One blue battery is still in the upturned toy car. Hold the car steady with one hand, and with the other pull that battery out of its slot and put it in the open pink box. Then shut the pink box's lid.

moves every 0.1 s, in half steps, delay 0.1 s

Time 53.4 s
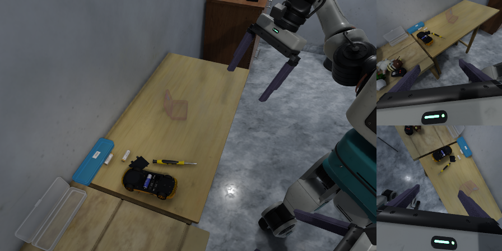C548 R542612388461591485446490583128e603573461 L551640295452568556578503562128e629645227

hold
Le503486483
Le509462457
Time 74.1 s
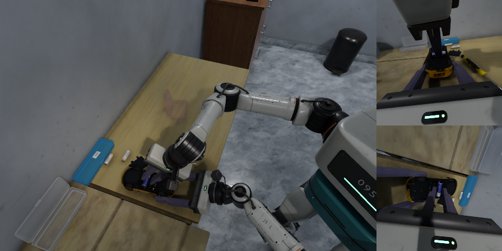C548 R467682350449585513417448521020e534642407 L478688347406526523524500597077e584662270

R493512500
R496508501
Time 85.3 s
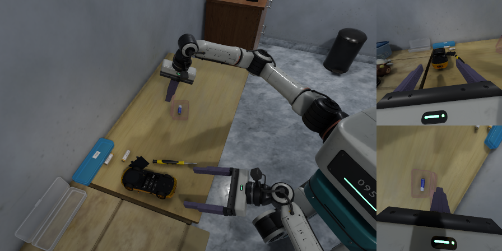C548 R480677441469595501405469504000e570639453 L502675340406526523524500597109e587657252

R526484499500498500500
R532488497
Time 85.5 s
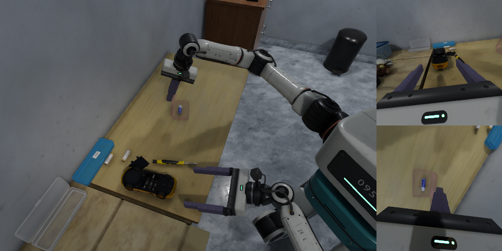C548 R482675441469595501405469504000e572639454 L502675340406526523524500597109e587657252

R537498497
R539510497
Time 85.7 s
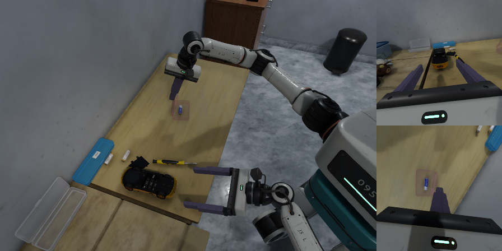C548 R487674440469595501405469503000e575640456 L502675340406526523524500597109e587657252

R538522498
R533528499
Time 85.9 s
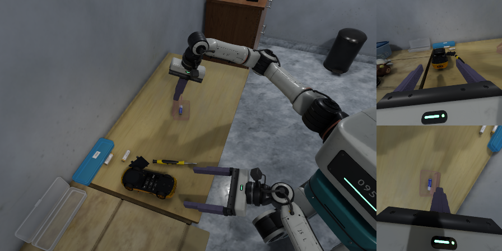C548 R490675440469595501405469503000e579642458 L502675340406526524524500597109e587657252

R526530499
R522532500
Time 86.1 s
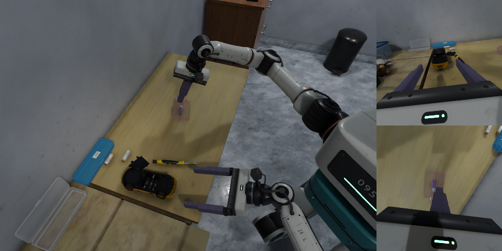C548 R494679440469595501405469503000e583643459 L502675340406526524524500597109e587657252

R516530499
R512526499
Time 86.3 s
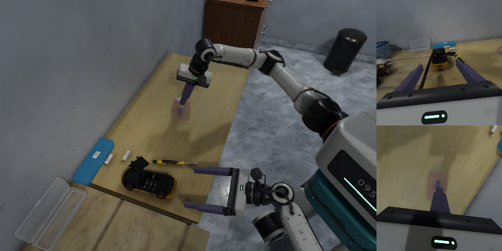C548 R496682440469595501405469503000e585643460 L502675340406526523524500597109e587657252

R507520500
R503518501
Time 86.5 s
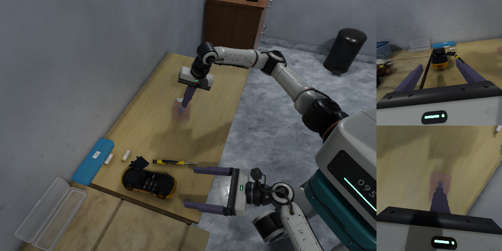C548 R497685440469595501405469503000e587643460 L502675340406526523524500597109e587657252

R501524502e502508499
R501528502
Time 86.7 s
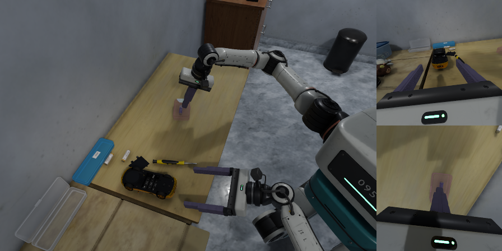C548 R497685440468595501405468503000e587644460 L503675340406526524524500597109e587657252

R501530502
R501532502
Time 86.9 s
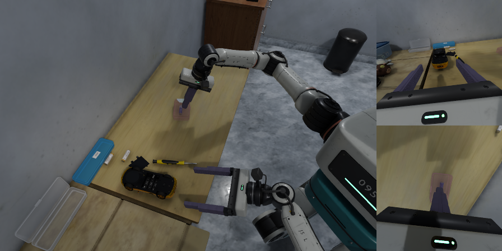C548 R497686440468595501405468503000e587644460 L503675340406526524524500597109e587657252

hold
hold
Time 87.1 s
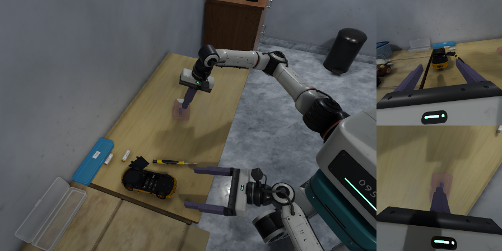C548 R497686440467594501406467503000e588644460 L503675340406526524524500597109e587657252

R501522502
R501514502
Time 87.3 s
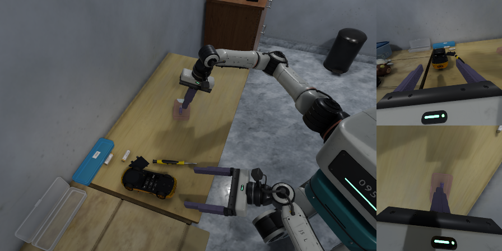C548 R497686440468595501405468503000e587644460 L503675340406526523524500597109e587658252

R501500502
R503480501501500497540
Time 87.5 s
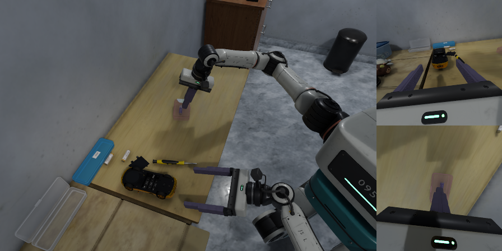C548 R497685440469595501405469503000e587644460 L502675340406526523524500597109e587658252

R508456502500500500540
R513434498499500503540
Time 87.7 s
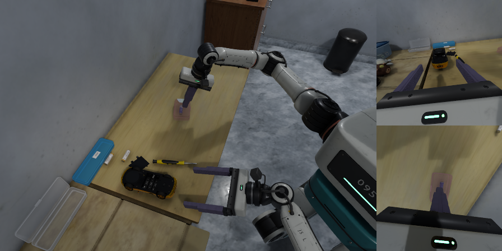C548 R498681440469595501405469503000e586644460 L502675340406526523524500597109e587657252

R523428499501500504540
R532428497501500509540
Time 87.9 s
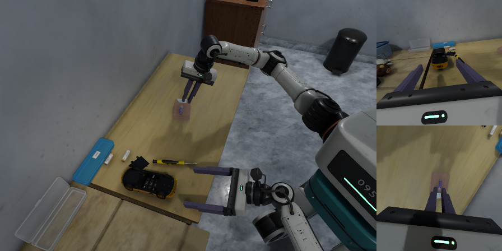C548 R501671440466594501406466503046e586644460 L502675340406526523524500597109e587657252

R538432498501500516540e526516506
R539442500501500519540e535522508
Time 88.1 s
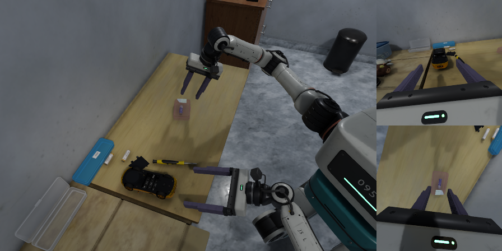C548 R505665440461592502408461503074e589645461 L502675340406526523524500597109e587658252

R530458501499500516528e528518505
R519474499500500510500e519512504
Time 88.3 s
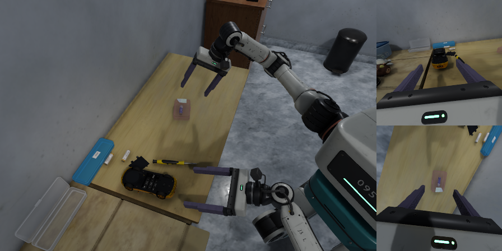C548 R508660440455589501411455503102e592647461 L502675340406526523524500597109e587658252

R509488499e508506502
hold
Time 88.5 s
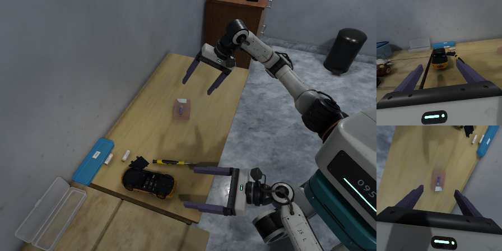C548 R510658440453588502412453503102e593648462 L502675340406526523524500597109e587658252

R500502500500500500500
hold
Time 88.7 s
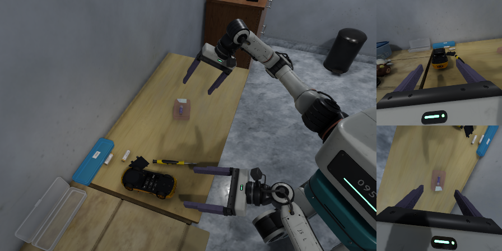C548 R510659440453588502412453503102e594648462 L502675340406526523524500597109e587658252

hold
hold
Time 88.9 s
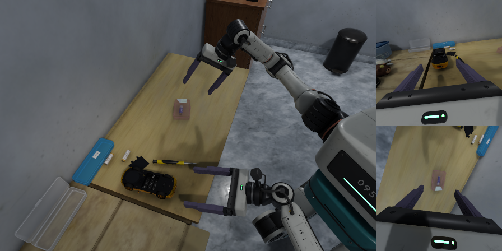C548 R510659440453588502412453503102e594648462 L502675340406526523524500597109e587658252

hold
hold
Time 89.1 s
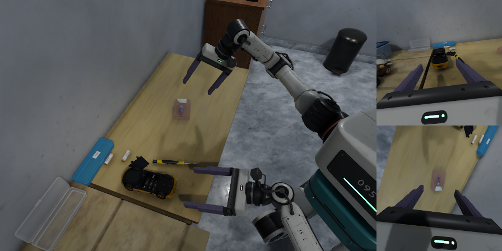C548 R510659440453588502412453503102e594648462 L502675340406526523524500597109e587658252

hold
hold
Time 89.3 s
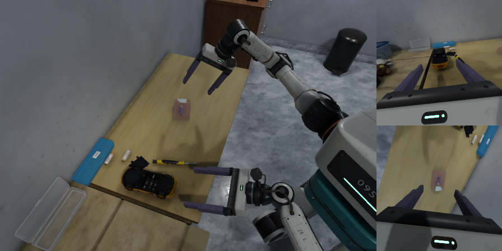C548 R510659440453588502412453503102e594648462 L502675340406526523524500597109e587658252

hold
hold
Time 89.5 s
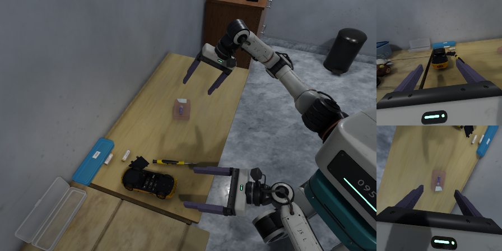C548 R510659440453588502412453503102e594648462 L502675340406526523524500597109e587658252

hold
hold
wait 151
done
